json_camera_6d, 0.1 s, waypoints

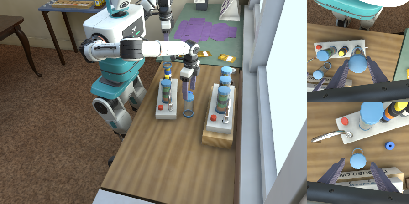R 186 -51 1229, 7 75 66, 51 -60 62, 80. L 75 -310 1339, 7 75 66, 2 -66 75, 54. Base. Camera 946, -7 -75 -66
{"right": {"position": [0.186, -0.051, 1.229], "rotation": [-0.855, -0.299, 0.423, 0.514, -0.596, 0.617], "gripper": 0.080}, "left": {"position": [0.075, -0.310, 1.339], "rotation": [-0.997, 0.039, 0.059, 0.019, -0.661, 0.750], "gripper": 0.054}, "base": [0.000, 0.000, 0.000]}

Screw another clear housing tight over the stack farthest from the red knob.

{"right": {"position": [0.186, -0.052, 1.229], "rotation": [-0.855, -0.299, 0.424, 0.514, -0.596, 0.616], "gripper": 0.080}, "left": {"position": [0.076, -0.295, 1.352], "rotation": [-0.997, 0.036, 0.072, 0.030, -0.664, 0.747], "gripper": 0.044}, "base": [0.000, 0.000, -0.001]}
